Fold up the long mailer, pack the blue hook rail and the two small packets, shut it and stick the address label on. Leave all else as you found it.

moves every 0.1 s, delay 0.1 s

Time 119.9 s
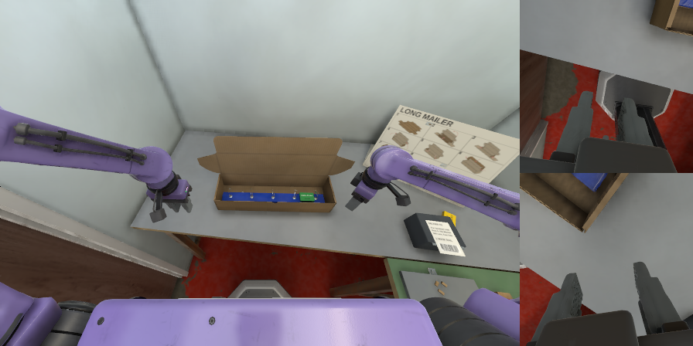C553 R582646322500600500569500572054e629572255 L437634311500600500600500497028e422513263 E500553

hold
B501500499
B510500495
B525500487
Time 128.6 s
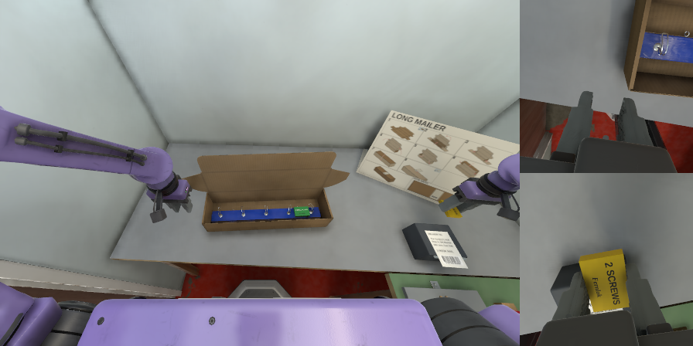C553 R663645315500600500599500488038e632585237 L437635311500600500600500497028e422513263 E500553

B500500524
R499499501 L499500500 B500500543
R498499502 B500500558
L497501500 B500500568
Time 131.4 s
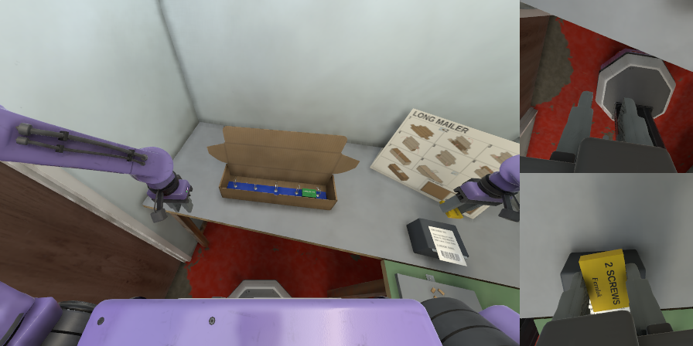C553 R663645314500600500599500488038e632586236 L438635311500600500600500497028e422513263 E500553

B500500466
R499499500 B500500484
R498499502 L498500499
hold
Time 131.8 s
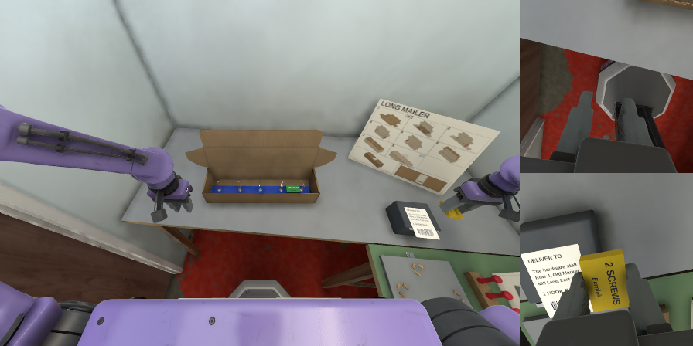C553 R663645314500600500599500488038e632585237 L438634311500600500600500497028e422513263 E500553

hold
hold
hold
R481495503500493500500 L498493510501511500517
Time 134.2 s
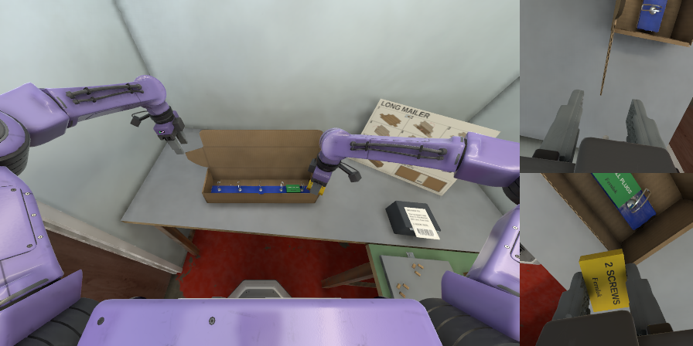C553 R544643337501600499542501591038e602557290 L424624370508600500499500400045e403546291 E500553

R424509520501472501500
R430510522501472501500
R440514524501476501500
R461525523501484501500e462526518
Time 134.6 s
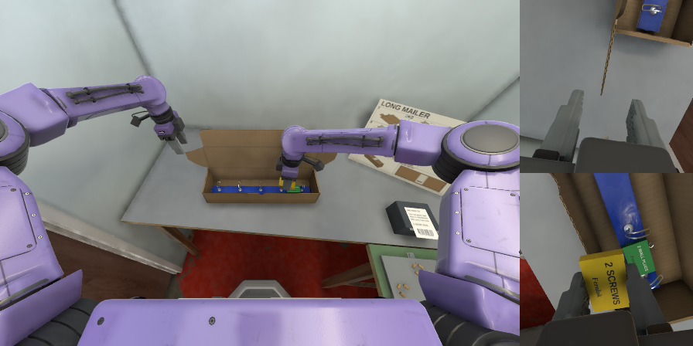C553 R519646344501600499511501599038e582562302 L424624370508600500499500400045e403546291 E500553

R481536520e477530512
R495544515
R500544512
R500542507
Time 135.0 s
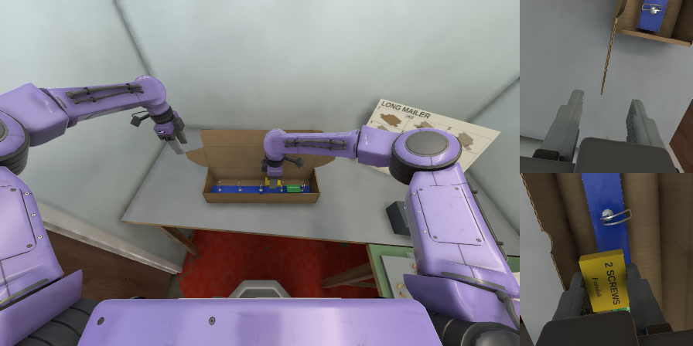C553 R511660350500600499500501600038e574572306 L424624370508600500499500400045e403546291 E500553

R500537504
R500528502
R500519501e498514501
hold
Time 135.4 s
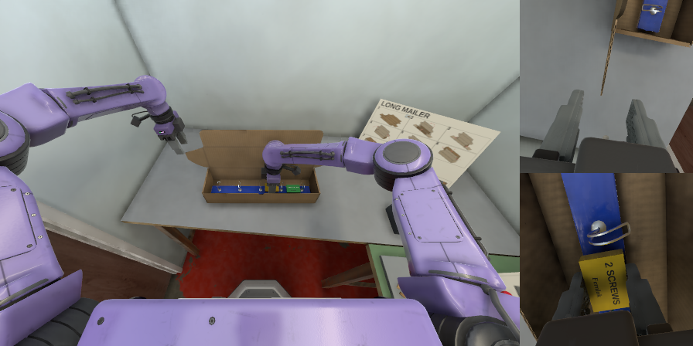C553 R512670352500600500501500600038e572578307 L424625370508600500499500400045e403546291 E500553

R500504499500500500516
R500500500
hold
hold
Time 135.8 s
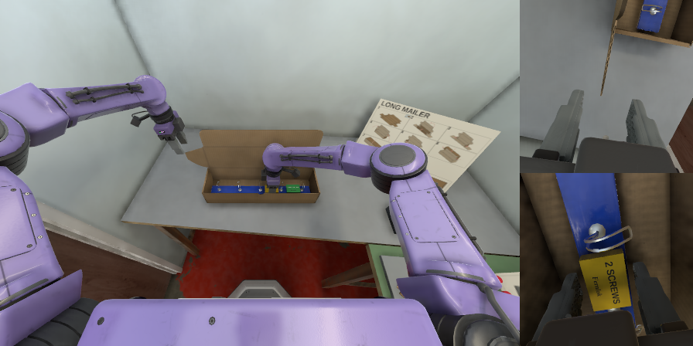C553 R512671352500600500501500600054e572579307 L424624370508600500499500400045e403546291 E500553

R500499500
R500494500
R500489500
R500490500
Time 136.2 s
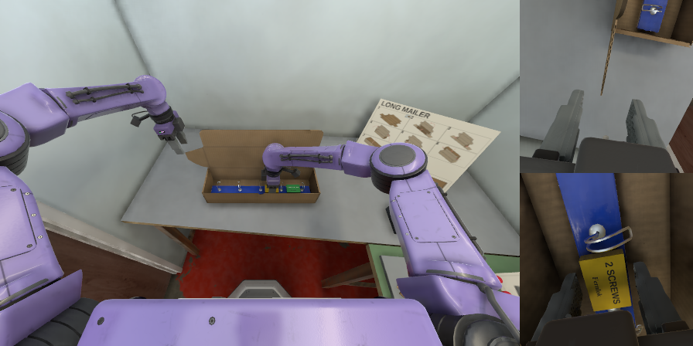C553 R512670352500600500501500600054e572578307 L424624370508600500499500400045e403546291 E500553

hold
hold
hold
hold
hold
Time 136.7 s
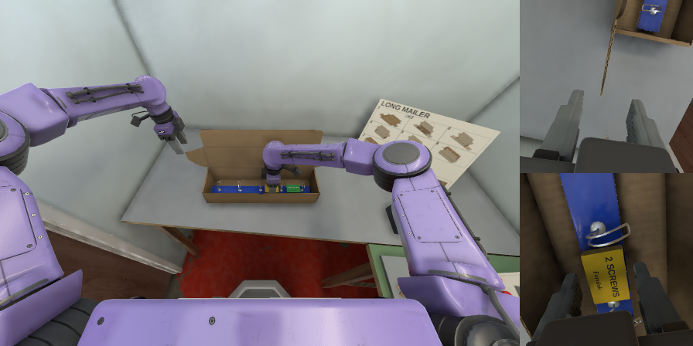C553 R512669352500600500501500600054e572577307 L424624370508600500499500400045e403546291 E500553

R500487499
R500474498
R500460496
R500455492e511474495
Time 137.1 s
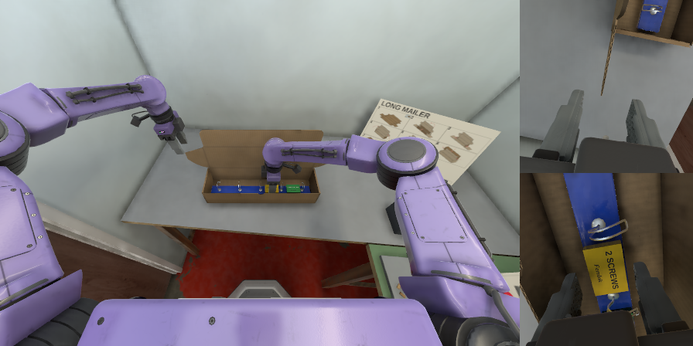C553 R512660351500600500501500600054e574572306 L424624370508600500499500400045e403546291 E500553

R500454489e512475494
R502457486500500500491
R511460482
R524460478499500501500
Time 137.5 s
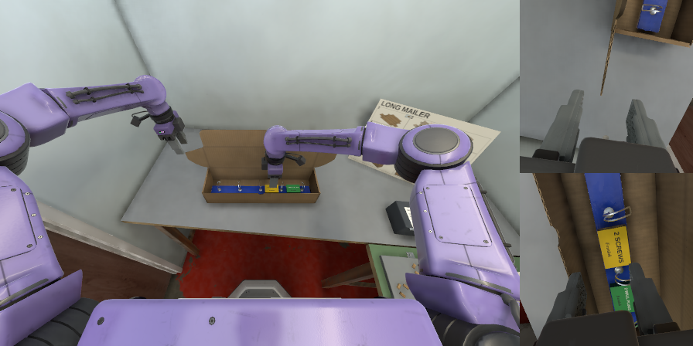C553 R512646347500600501500499600045e579563304 L424624370509600500499500400045e403546291 E500553

R538457478e544474476
R548454482499500502500e550479471
R555454490e551485467
R559456499499500502500e548491466
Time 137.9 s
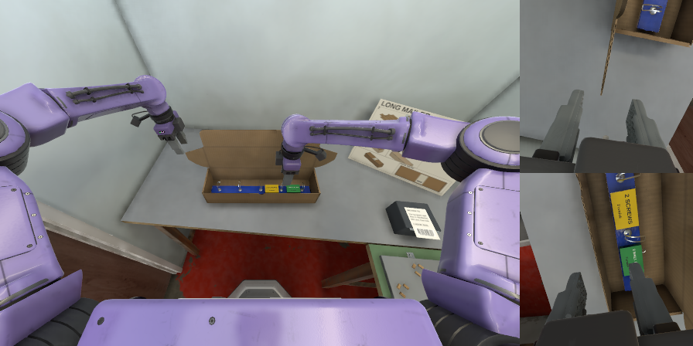C553 R527631341498600501501499600045e595555294 L424624370509600500499500400045e403546291 E500553

R561461508499500502500e541496468
R563465516499500502500e534499471
R564471523e526503477
R564476529499500502500
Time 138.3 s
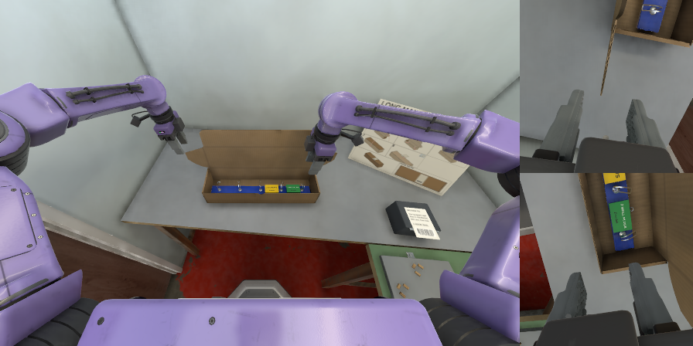C553 R548618345495600500501500600045e608554284 L424624370508600500499500400045e403546291 E500553

R563483535 L500500500
R560492540500500502500
R554507545500500502500
R544521547
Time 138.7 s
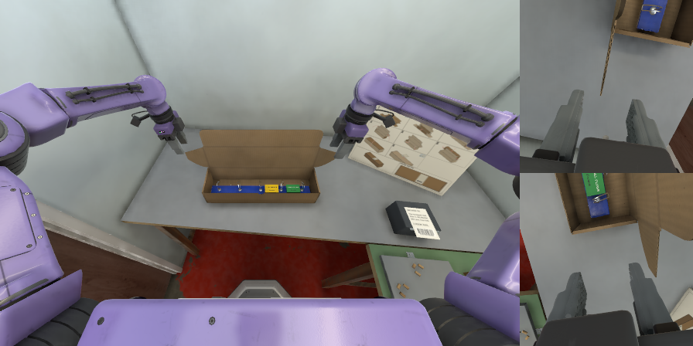C553 R569614358492600500500500600045e611557283 L424624370508600500499500400045e403546291 E500553

R528530540
R512532530e486519520
R502522516e492514512
Re497508505
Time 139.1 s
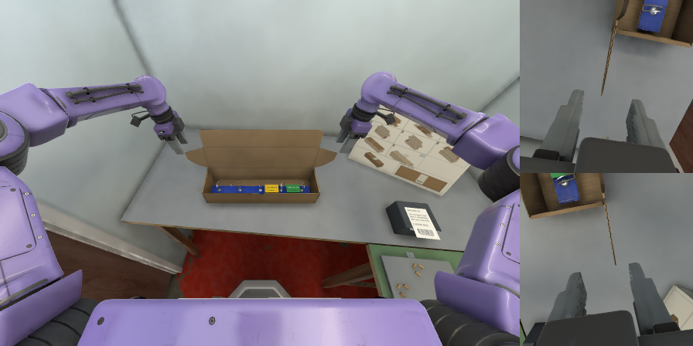C553 R575624369491600499500501600045e606563289 L424625370508600500499500400045e403546291 E500553

R500503501
hold
hold
hold
